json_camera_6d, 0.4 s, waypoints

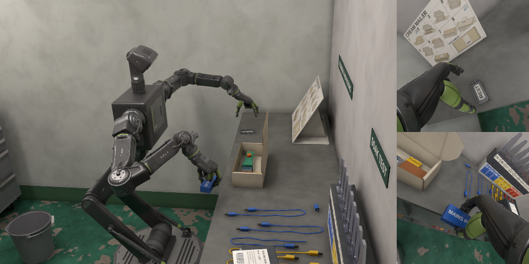R 46 211 1720, 4 90 44, 94 11 -32, 39, tips 14 18 124, 23 72 126, 6 72 125, -10 43 56, -22 42 51. L 280 -101 2377, 8 91 40, -99 4 10, 96, tips 15 9 124, 23 -103 125, 6 -102 125, -10 -40 66, -22 -39 60. Base. Camera 992, -7 -91 -40
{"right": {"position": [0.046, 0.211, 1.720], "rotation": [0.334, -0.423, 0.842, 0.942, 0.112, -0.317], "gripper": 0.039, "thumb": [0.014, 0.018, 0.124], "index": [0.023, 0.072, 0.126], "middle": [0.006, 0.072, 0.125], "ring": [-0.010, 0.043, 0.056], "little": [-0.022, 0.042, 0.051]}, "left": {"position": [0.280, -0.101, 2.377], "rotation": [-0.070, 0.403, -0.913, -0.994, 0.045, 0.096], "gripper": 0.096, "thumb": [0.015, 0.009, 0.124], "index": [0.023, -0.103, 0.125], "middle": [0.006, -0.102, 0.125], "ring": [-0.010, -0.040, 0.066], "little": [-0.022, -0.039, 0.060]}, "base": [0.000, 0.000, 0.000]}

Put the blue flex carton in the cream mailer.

{"right": {"position": [0.155, 0.145, 1.825], "rotation": [0.245, -0.414, 0.877, 0.969, 0.080, -0.233], "gripper": 0.024, "thumb": [0.015, 0.030, 0.122], "index": [0.023, 0.065, 0.124], "middle": [0.006, 0.065, 0.123], "ring": [-0.011, 0.043, 0.055], "little": [-0.022, 0.042, 0.051]}, "left": {"position": [0.282, -0.101, 2.378], "rotation": [-0.070, 0.402, -0.913, -0.994, 0.044, 0.096], "gripper": 0.096, "thumb": [0.015, 0.009, 0.124], "index": [0.023, -0.103, 0.125], "middle": [0.006, -0.103, 0.125], "ring": [-0.010, -0.040, 0.066], "little": [-0.021, -0.040, 0.060]}, "base": [0.000, 0.000, 0.000]}
